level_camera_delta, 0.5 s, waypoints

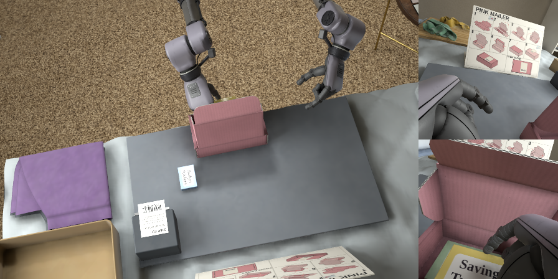R -94 1415 887, 40 91 6, 8 3 -100, 47, tips 14 4 124, 24 88 126, 5 45 63, -12 43 56, -28 40 51. L 168 1373 897, -75 64 -16, -27 -7 96, 50, tips 15 -2 124, 24 -91 126, 5 -43 75, -11 -40 66, -27 -38 60. Base. Camera 2216, -8 87 48, 100 9 0

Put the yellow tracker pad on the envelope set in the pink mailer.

R515504463500500500485t502514500i499487500m500499501r500500500l500500500 L500500500500500500501t500500500i500500500m500500500r500500500l500500500 B500500500
